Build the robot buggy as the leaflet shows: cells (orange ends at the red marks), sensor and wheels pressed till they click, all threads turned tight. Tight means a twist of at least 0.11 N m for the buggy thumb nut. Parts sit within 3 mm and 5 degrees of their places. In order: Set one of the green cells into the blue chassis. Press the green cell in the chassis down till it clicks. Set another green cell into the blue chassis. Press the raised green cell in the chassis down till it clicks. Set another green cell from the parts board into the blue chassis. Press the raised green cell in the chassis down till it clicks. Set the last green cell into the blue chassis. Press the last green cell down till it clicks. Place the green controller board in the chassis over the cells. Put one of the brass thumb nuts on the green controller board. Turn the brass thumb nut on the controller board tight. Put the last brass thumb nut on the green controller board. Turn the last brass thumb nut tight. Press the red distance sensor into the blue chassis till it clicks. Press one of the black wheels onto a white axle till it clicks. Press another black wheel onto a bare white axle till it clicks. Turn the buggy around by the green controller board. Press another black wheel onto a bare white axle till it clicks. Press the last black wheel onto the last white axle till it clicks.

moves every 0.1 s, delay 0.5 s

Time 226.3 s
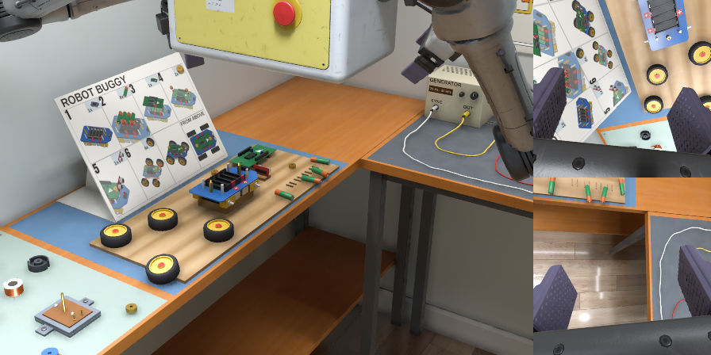C526 R572616624457571555541461582094e601620526 L451617639507598520543515411094e375580594

hold
B500500502
B502500507
B504500514
B505500521
B507500528
B509499535
B511499541
B513499547
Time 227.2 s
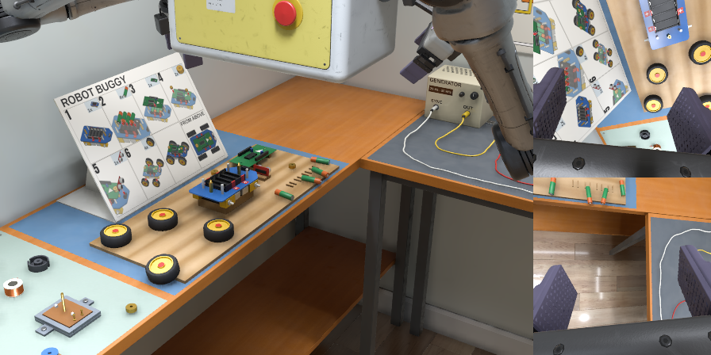C526 R571616625456571555540461583094e601620527 L450617639507598520544515412094e375580593

B515498553
B517497559
B519496564
B520495568
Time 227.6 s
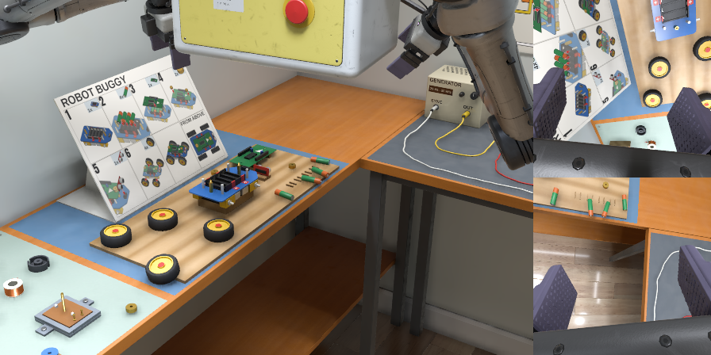C526 R564616634452571551532461586094e602620538 L442617637505598520552515416094e372580585

B521494572
B523492576
B524490580
B525488583
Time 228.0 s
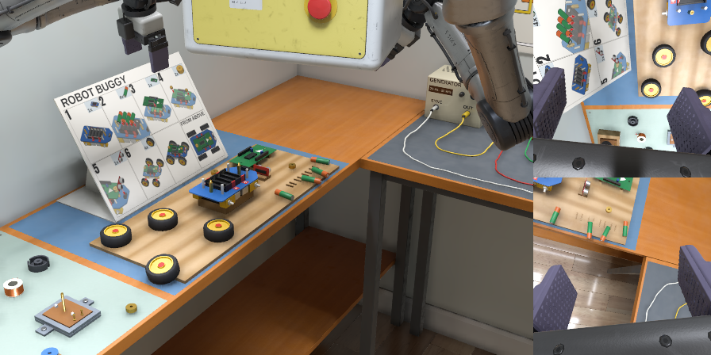C526 R550616648444571542518461590094e603620558 L429617631502598521565515425094e368580570

B524486584
B524484585
B524482586
B523480587
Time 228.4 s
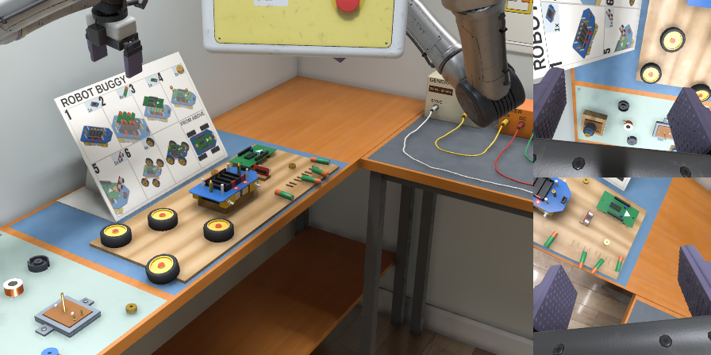C526 R529616663436571529498461592094e600620586 L415617620497598521580515441094e368580548

B521479586
B519479586
B517478584
B515478582
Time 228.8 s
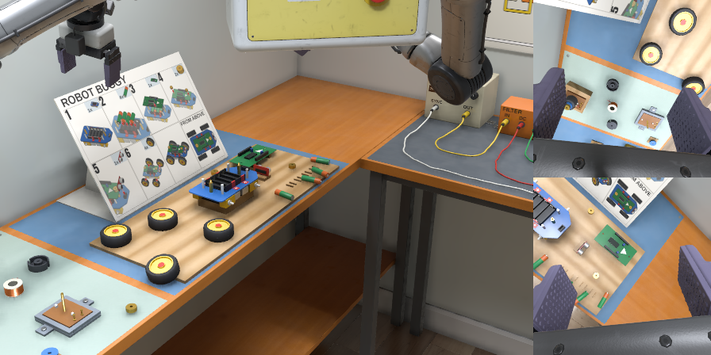C526 R505616674431571512475461589094e593620617 L406617604492598519592514463094e377580523

B514478579
B512478576
B509479572
B507481568
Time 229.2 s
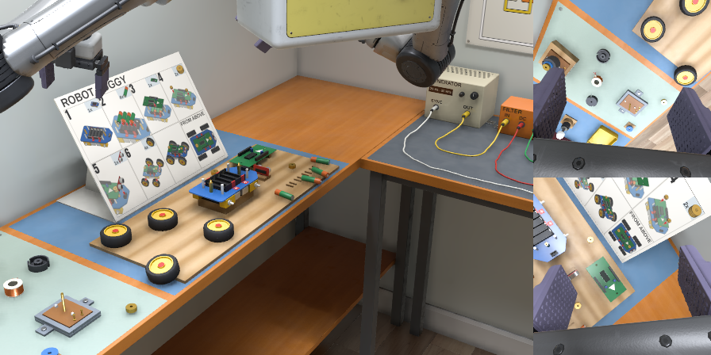C526 R482616677430571494454461580094e581620644 L403617585488598517598515487094e396580499

B506482564
B505484559
B503485553
B502487547
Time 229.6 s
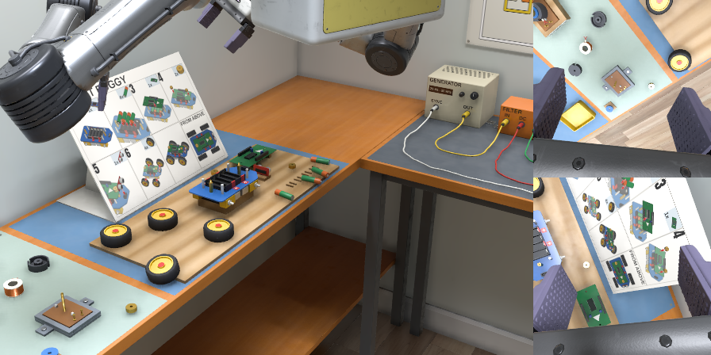C526 R463616674433571479437461567094e566620665 L407616565484598514598515510094e421580480

B502489541
B501491534
B500493528
B500495521
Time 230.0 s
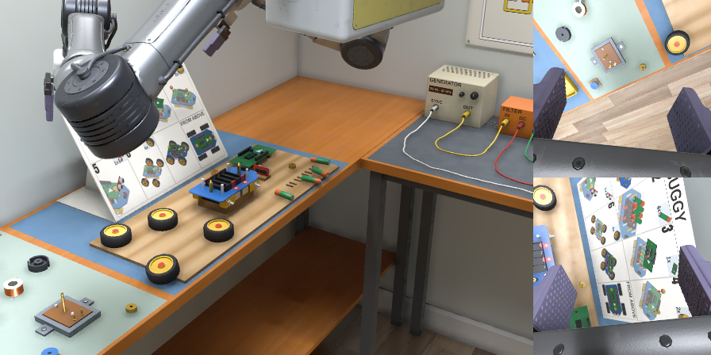C526 R449616666438571467425461554094e552620677 L415617549482598511595515528094e445580467

B500497514
hold
hold
hold
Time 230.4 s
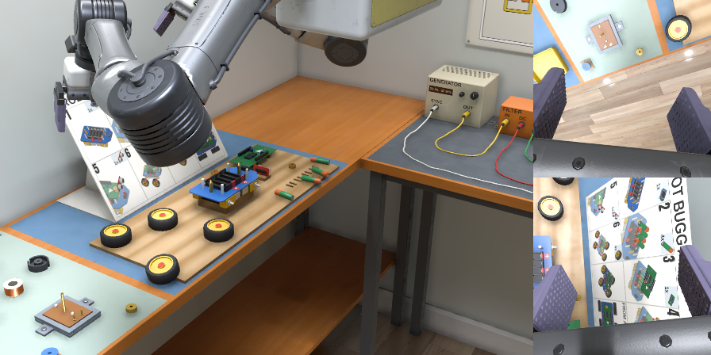C526 R442616659443571460420461545094e542620682 L422617539481598508591515539094e462580461

hold
hold
hold
L501501502501501500500
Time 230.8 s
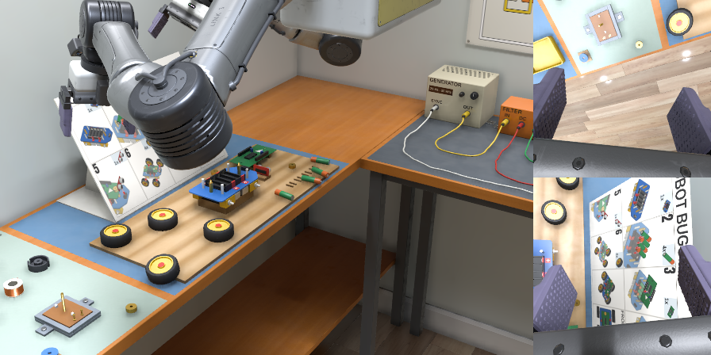C526 R441616656444571458418461542094e539620683 L424617536481598508590515542094e468580459

L503503506503503498500
L506505512505506497500
L508507518508508496500
L512508524511510495500e499504502
L515509529514512494500e498504502
L517508533517513493500e498505503
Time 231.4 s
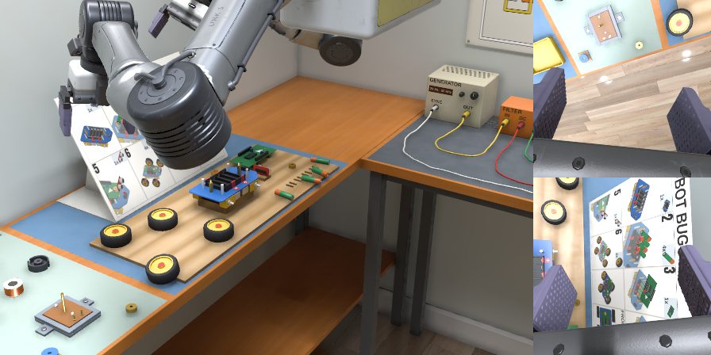C526 R441616656444571458418461542094e539620683 L424617536481598508590514542094e468580459

L520506537520514493500e499507504
L522503540523514493500e499508505
L524500543525513493500e498509506
L524497544527511493500e498509506
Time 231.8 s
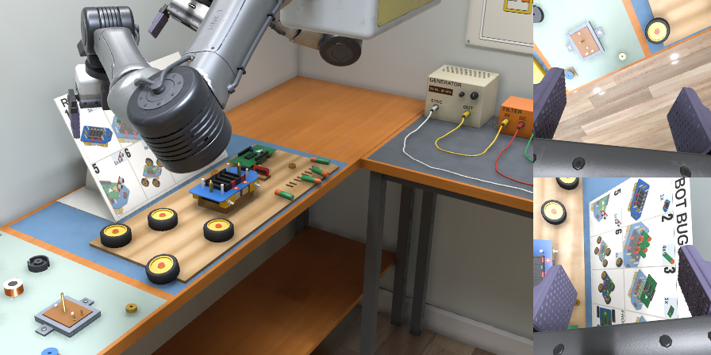C526 R441616656444571458418461542094e539620683 L428620543488597521594505533094e468582460

L522493544529508493500e498510507
L519489542531505494500e498510507
L515487539530501495500e497510507
L509487536529497496500e497510507
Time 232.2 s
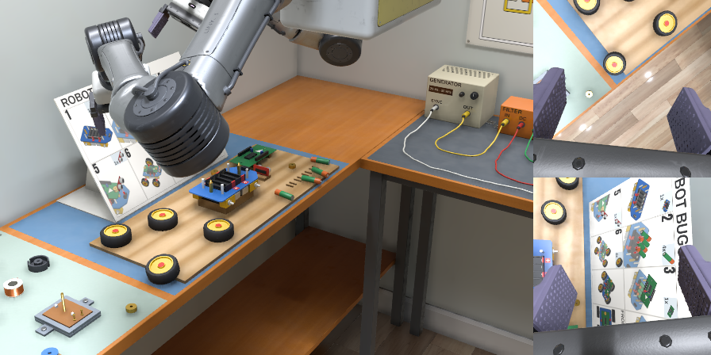C526 R441616656444571458418461542094e539620683 L436622559504588547599489512094e466585462

L503488532527492496500e496510508
L497491527523488497500e496510508
L493497522519484497500e496510509
L489503518515481497500e496509509
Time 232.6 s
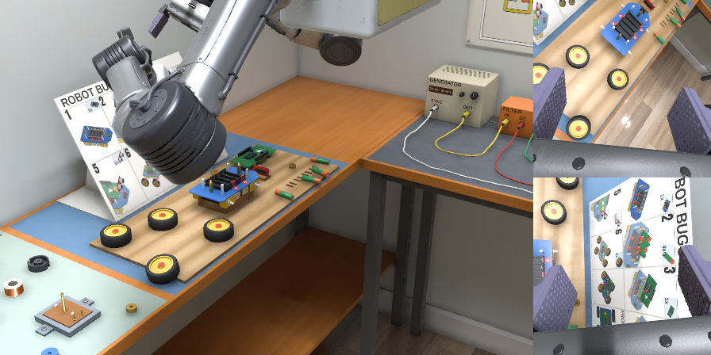C526 R441616656444571458418461542094e539620683 L445620577519561577597479492094e465589465

L486511513509480497500e496509509
L484519508503479498500e496509509
L485526503498478498500
L487533498493479498500e495506508
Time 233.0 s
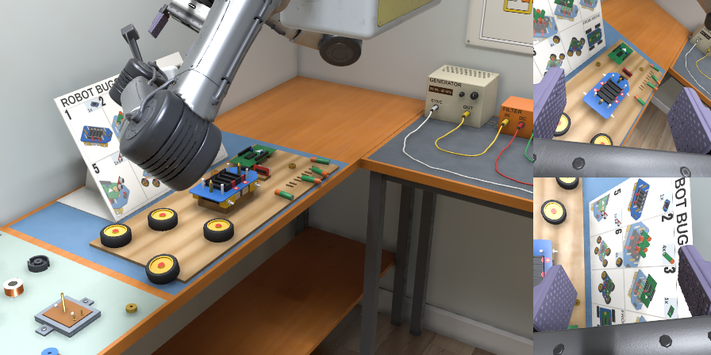C526 R441616656444571458418461542094e539620683 L447615590513527595597476493094e463593468

L490536494490481499500e496506508
L494539491486483499500e495506507
L497540488484485499500e494505507
L500539485482488498500
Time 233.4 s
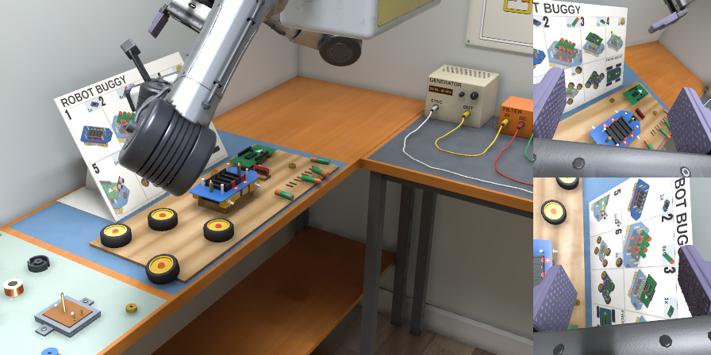C526 R441616656444571458418461542094e539620683 L442619597486512598594472517094e462597472

L503536484482490498500
L504533483483492499500
L506528484484494499500e496502505
L506523486486496498500e494501505
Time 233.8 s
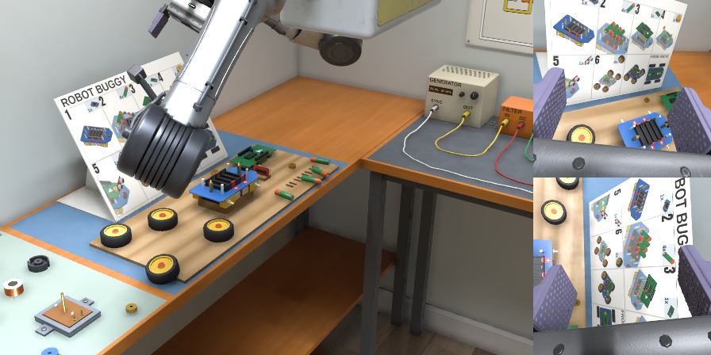C526 R441616656444571458418461542094e539620683 L437634595459526588585475547094e460600476

L504518488488497499500e496501504
L504514490491498499500e498501503
L503508494494499499500
L501504497
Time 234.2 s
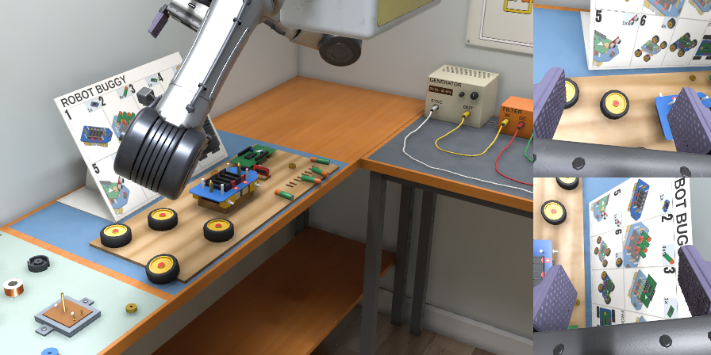C526 R441616656444571458418461542094e539620683 L438650588447547571576488564094e459601478

hold
hold
hold
hold
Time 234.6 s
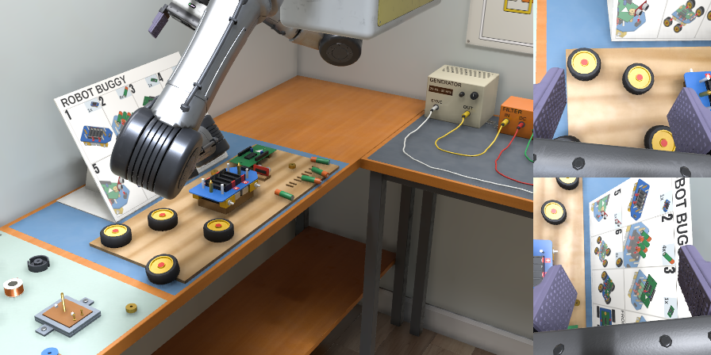C526 R441616656444571458418461542094e539620683 L440658583445559559573499569094e457602479

R500500498499499501500
R501500494497498503500e504501501
R502500490496497504500e507501503
R504500487494496506500e510501504
R505499484492495508500e513501504
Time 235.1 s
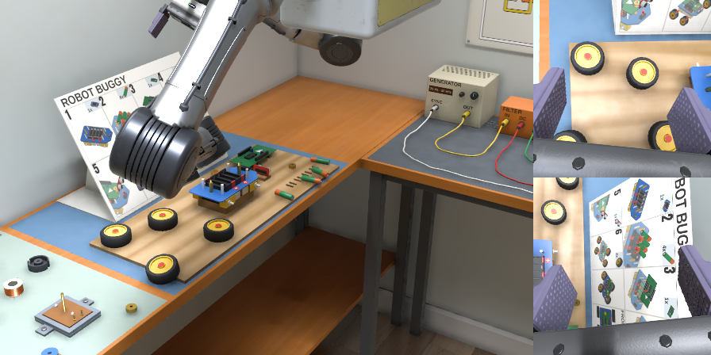C526 R441616656444571458418461542094e539620683 L441659582445561557572500569094e457602479

R506498481490494509500e515501504
R508497479487495510500e517501504
R510496479485496510500e520501505
R512495479484497511500e522500506
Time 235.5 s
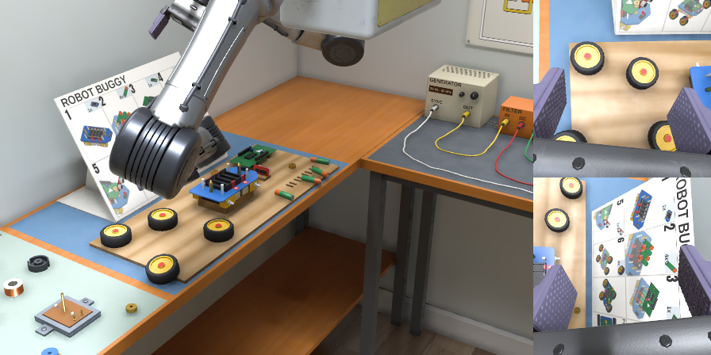C526 R441616653442567453419459541094e541620684 L441659582445561558572500569094e457602479

R513492481482499511500e524499506
R514492485480502510500e526498506
R514493490479505509500e527498507
R514495495479508507500e528497507
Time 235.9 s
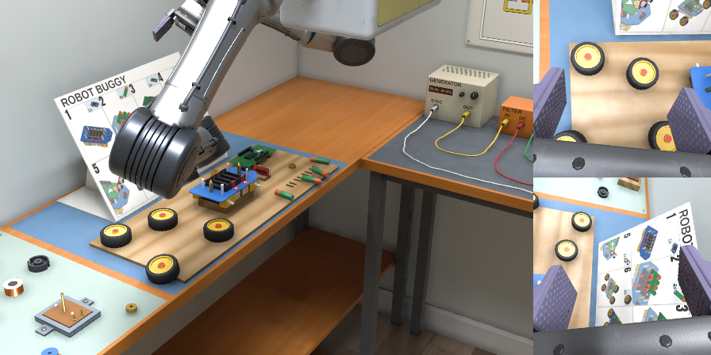C526 R444615645438550439422455542094e547621686 L441659582445561558572500569094e457602479

R514497501479511505500e528496506
R514501507480515502500e529494506
R514508514481518499500e529493506
R514514519483520496500e528492506
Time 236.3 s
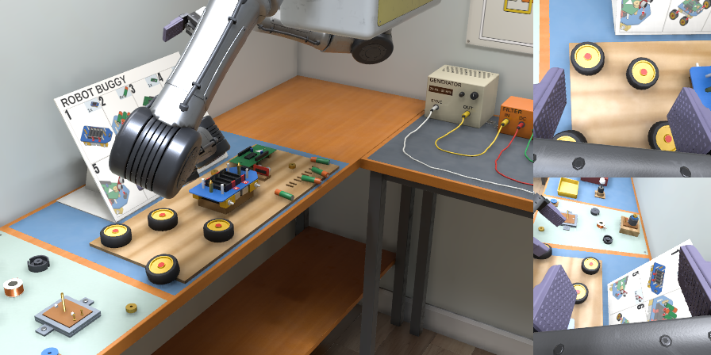C526 R449612638432522430429456555094e557621688 L441659582445561557572500569094e457602479

R515522523485522492500
R518528525487523488500e527491505
R521534526489523485500e525489507
R524540526493522483500e523489507
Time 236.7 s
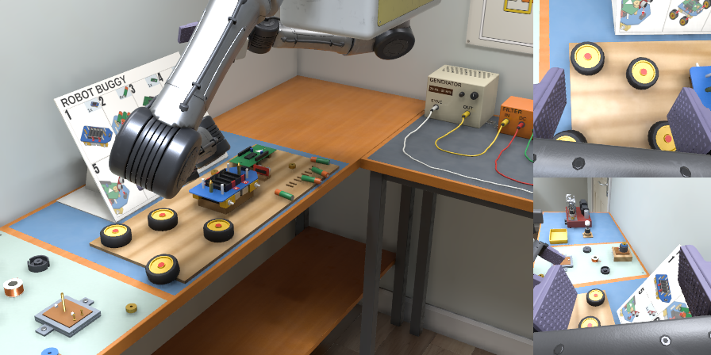C526 R456612639420498441443472578094e569619691 L441659582445561558572500569094e457602479

R529543524495521481500e522489505
R533543522497520480500
R535542520499518480500
R536539517500515480500
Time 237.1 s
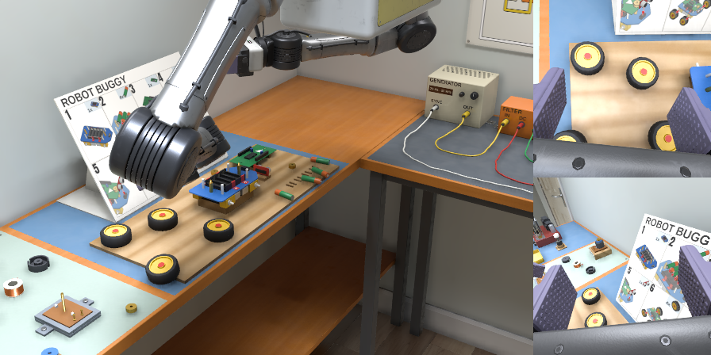C526 R463622649405500470470496595094e581615693 L441659582445561558572500569094e457602479

R536535514500512480500
R534530511501510482500
R530524509502508485500
R525519506501506488500
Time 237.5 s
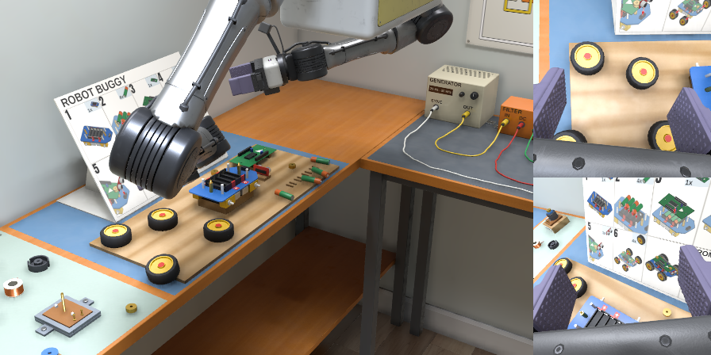C526 R476640659403526499501507600094e590611695 L441659582445561558572500569094e457602479

R519513504501505491500
R511508502501503494500
R504503501
hold
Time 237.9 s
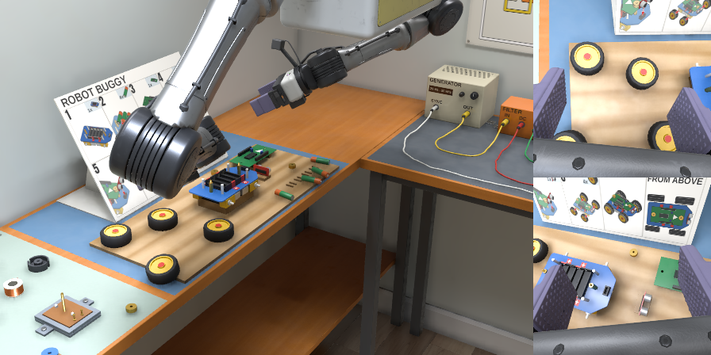C526 R491654664415551515519504598094e596606697 L441659582445561558572500569094e457602479

R500500500
hold
hold
hold
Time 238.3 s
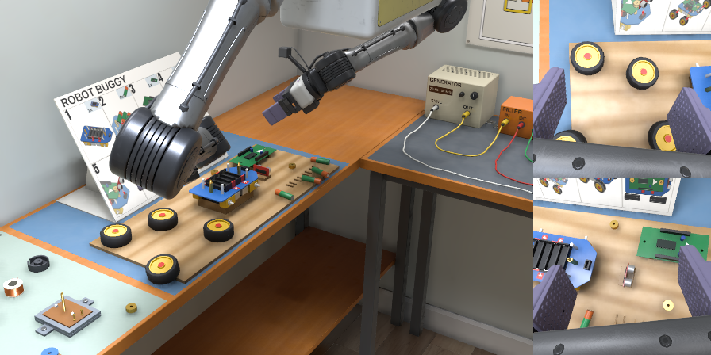C526 R498659666423560520525500597094e599605697 L441659582445561557572500569094e457602479

R505500498499502500460
R511503496499503499460
R519516493500505499460 L501500500
R525531491500507499460
R528540489499508499460
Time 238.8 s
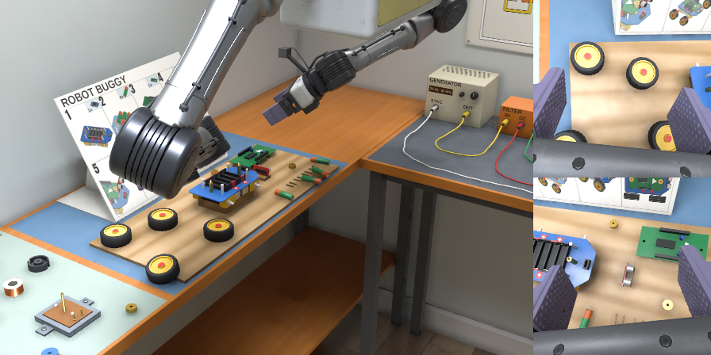C526 R498659666423560520525500597094e599604698 L441659582445561557572500569094e457602479

R529541489499508499460
R527539490500508499464
R524536491500507499500
R516529494500505499500
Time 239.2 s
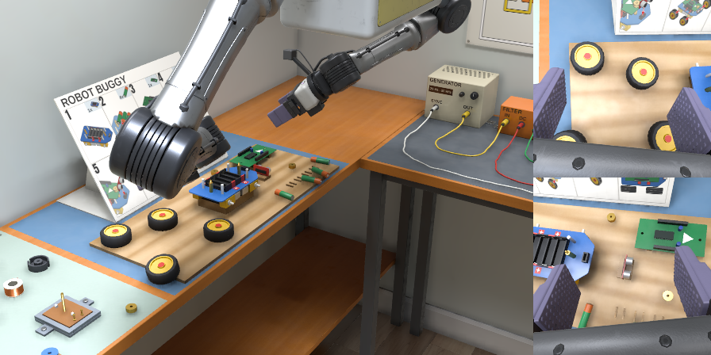C526 R502662664424561523529500596082e601605695 L441659582445561558572500569094e457602479

R508520497
R502510500
hold
R500500501
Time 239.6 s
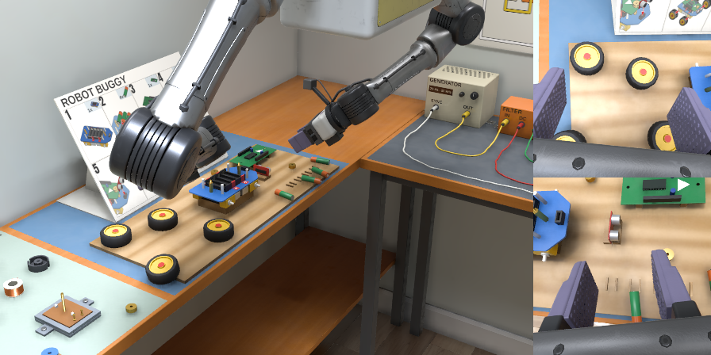C526 R514678660428562531540500592046e607610684 L441659582445561557572500569094e457602480

R500500500
R500502500
R500511499500499501500
R500520499501498503500
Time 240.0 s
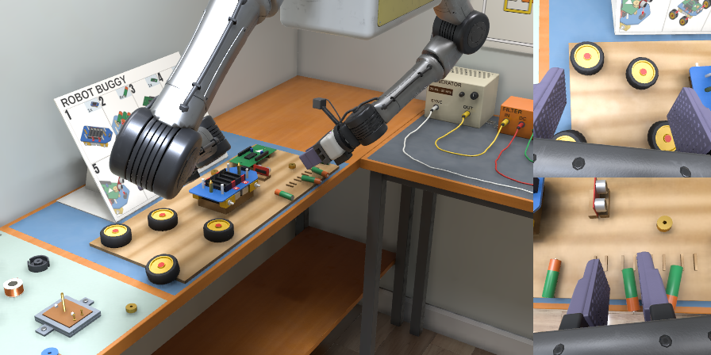C526 R518688658430563534544500590028e608613679 L441659582445561557572500569094e457602480

R500523499
R500520500501499501500
R500512500
hold
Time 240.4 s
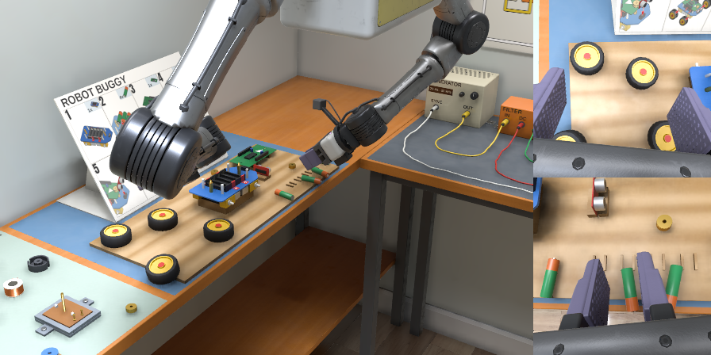C526 R518689658430563534544500590028e608614679 L441659582445561557572500569094e457602479

hold
hold
R500500500500500500471
hold
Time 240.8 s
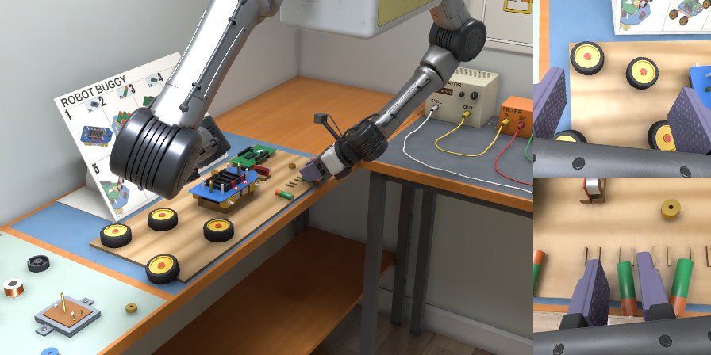C526 R518697658428560534542500591028e606617675 L441659582445561557572500569094e457602479

hold
hold
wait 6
R500498500
R500490500
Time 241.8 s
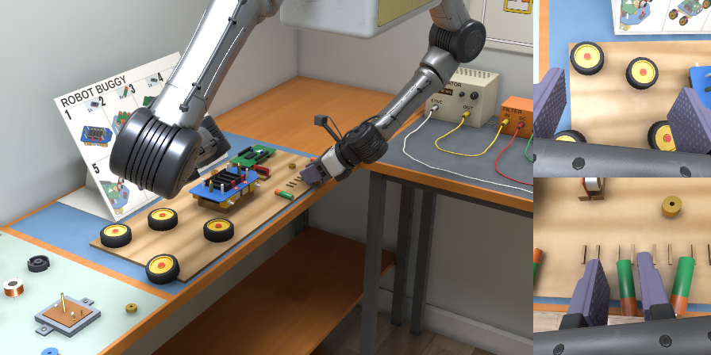C526 R518698658428560534542500591028e605617675 L441659582445561557572500569094e457602479

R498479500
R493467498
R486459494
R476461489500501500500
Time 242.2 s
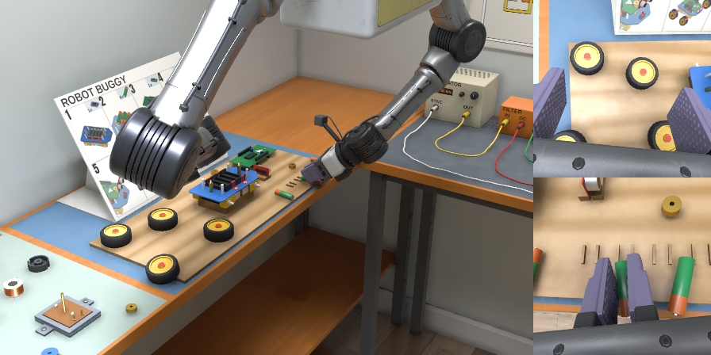C526 R518698658428560534542500591013e605617675 L441659582445561557572500569094e457602479

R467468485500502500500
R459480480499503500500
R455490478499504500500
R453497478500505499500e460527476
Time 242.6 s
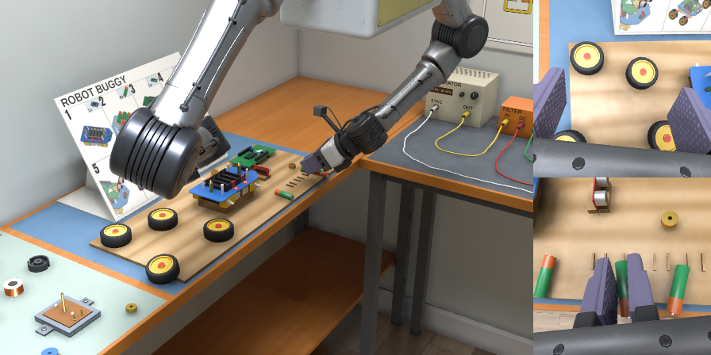C526 R517689657428560534542500591013e607615677 L441659582445561558572500569094e457602479

R453499478500505499500e458525475
R454499478499504499500
R455499478499504499500
R456499479499504499500
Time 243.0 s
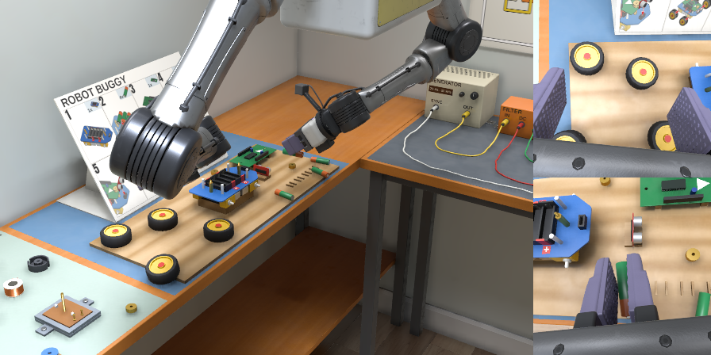C526 R504676651429561535545500590012e602619676 L441659582445561557572500569094e457602479

R460501481499504499500
R472504486
R484506492500501500500
R493505497
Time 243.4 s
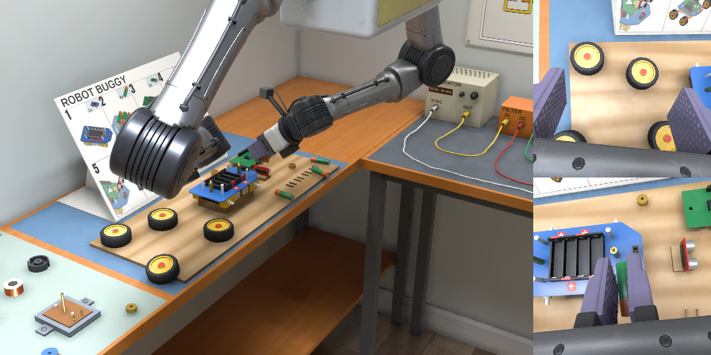C526 R484675642432562540551500586012e585629665 L441659582445561557572500569094e457602480

hold
hold
hold
R501508501499501499500
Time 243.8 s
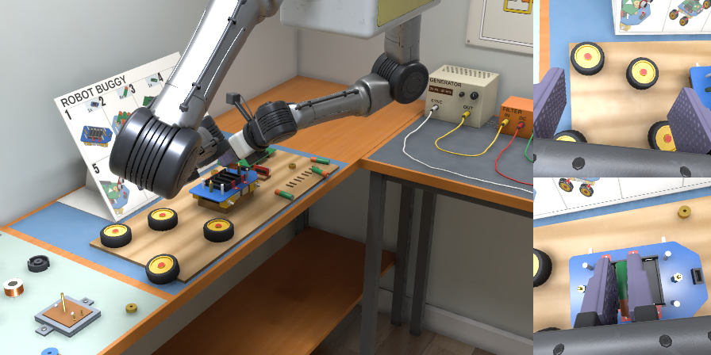C526 R468676634435563542555500583012e569634654 L441659582445561557572500569094e457602480

R501516501499501498500
R500517501
R500513501
R500507500
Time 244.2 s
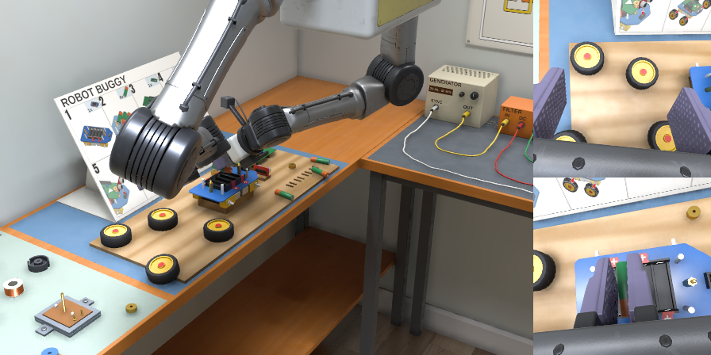C526 R466677633435563543555500583012e567635653 L441659582445561557572500569094e457602480

hold
hold
R500500500500500500510
R500500500500500500507
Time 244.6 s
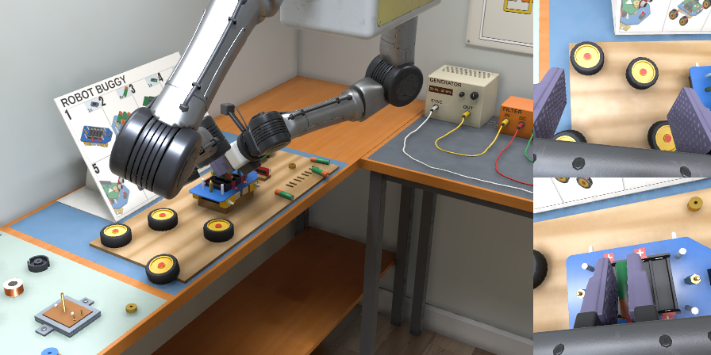C526 R466682634437564543556500583012e566635652 L441659582445561557572500569094e457602480

hold
hold
hold
hold
R501498500
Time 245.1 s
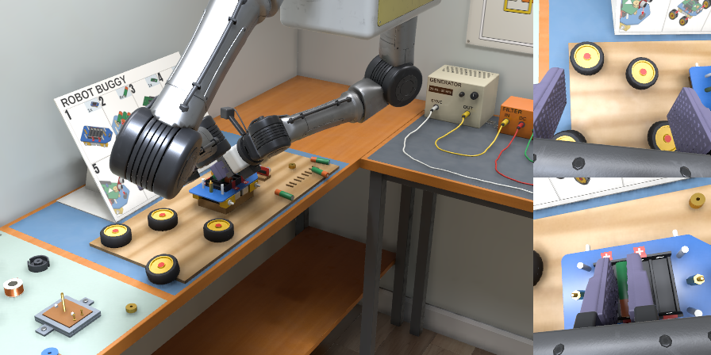C526 R466684634437564543556500583012e566635652 L441659582445561557572500569094e457602480

R501493499
R501491499
R500491500
R500494500
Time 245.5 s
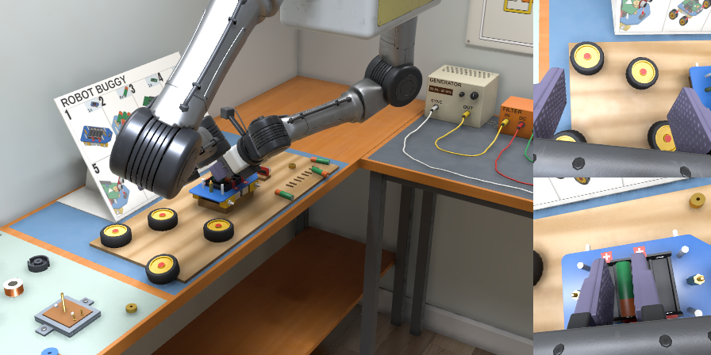C526 R466684634437564543556500583019e566635652 L441659582445561557572500569094e457602480

R500496500
R500499500
hold
hold
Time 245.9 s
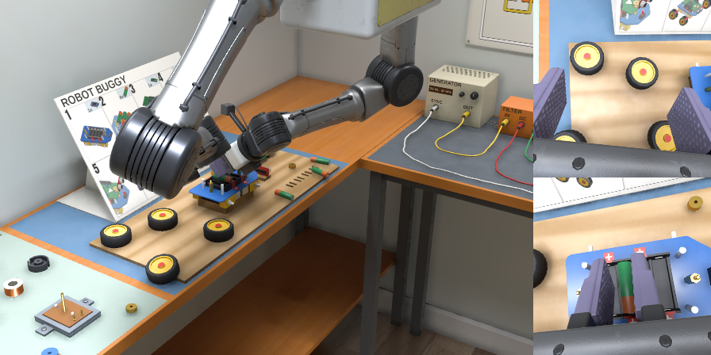C526 R467681634437564543556500583019e566635652 L441659582445561558572500569094e457602480

R500500500500500500480
hold
hold
hold
hold
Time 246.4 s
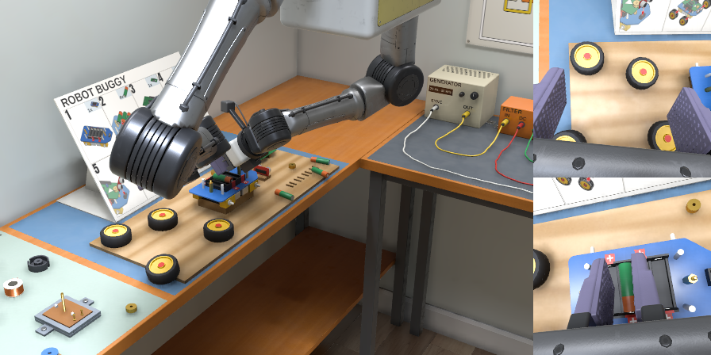C526 R467680634437564543556500583019e567635652 L441659582445561557572500569094e457602480

hold
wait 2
R500502500
R500506500
R500509500
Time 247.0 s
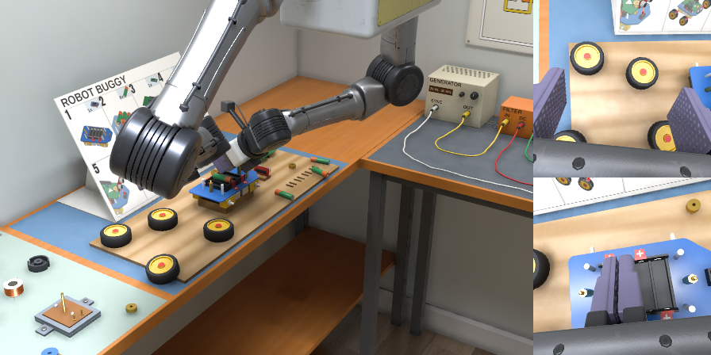C526 R467680634437565543556500583000e567635652 L441659582445561557572500569094e457602480

R500508500
R500508500
R500509500
R500508500
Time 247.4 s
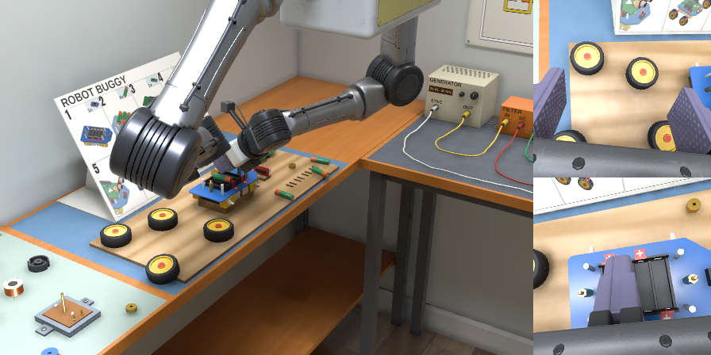C526 R467680634437565543556500583000e567635652 L441659582445561557572500569094e457602480

R501506500
R501502500
R501495500
R501488500
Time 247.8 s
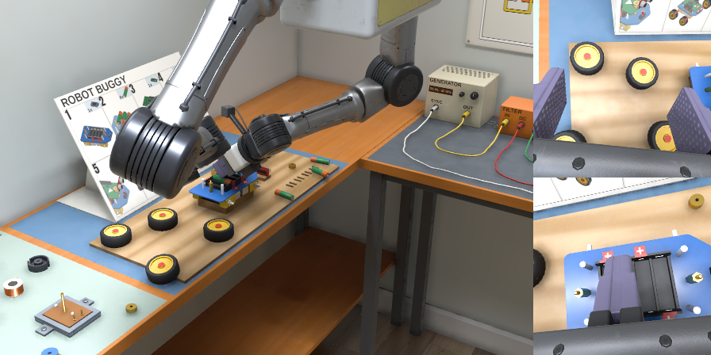C526 R466683634436564543556500583000e566635652 L441659582445561557572500569094e457602480

R500485500
R500489501
hold
hold
